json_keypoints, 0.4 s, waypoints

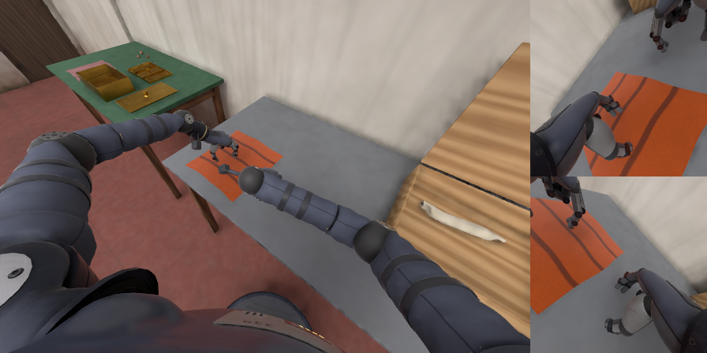R 497 122 864, 1 0 -100, 99 -16 1, 58, tips 14 10 124, 24 83 125, 6 84 126, -10 41 66, -21 39 59. L 614 322 865, 1 -1 -100, -60 80 -1, 59, tips 15 -10 124, 24 -84 126, 6 -83 126, -10 -40 66, -22 -39 60. Base. Head 15 52. Camera 122 19 1438, 60 16 -79, 26 -97 0
{"right": {"points": [496.2, 121.9, 983.9, 458.6, 128.3, 863.6, 536.1, 116.0, 864.3], "thumb": [14.5, 10.0, 124.4], "index": [24.0, 83.5, 125.5], "middle": [6.0, 83.5, 125.5], "ring": [-9.9, 40.7, 66.1], "little": [-21.1, 39.2, 59.5]}, "left": {"points": [613.1, 322.6, 984.9, 590.3, 353.2, 864.5, 637.6, 290.3, 865.3], "thumb": [15.1, -9.7, 124.2], "index": [24.1, -83.6, 125.6], "middle": [6.4, -83.4, 125.5], "ring": [-10.0, -40.3, 66.3], "little": [-21.6, -39.3, 59.8]}, "base": [0.0, 0.0, 0.000], "head": [0.260, 0.907]}

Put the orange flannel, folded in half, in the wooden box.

{"right": {"points": [496.6, 122.1, 983.7, 458.7, 128.5, 863.4, 536.5, 116.1, 864.0], "thumb": [14.5, 9.4, 124.3], "index": [23.7, 83.6, 125.1], "middle": [6.1, 84.0, 125.0], "little": [-20.8, 39.2, 59.6]}, "left": {"points": [613.0, 322.9, 984.7, 590.1, 353.4, 864.3, 637.4, 290.4, 865.1], "thumb": [15.3, -9.8, 124.3], "index": [24.1, -83.3, 125.5], "middle": [6.0, -82.8, 126.0], "ring": [-10.1, -39.7, 65.8], "little": [-21.2, -39.1, 59.1]}, "base": [99.1, 3.2, 0.070], "head": [0.259, 0.905]}
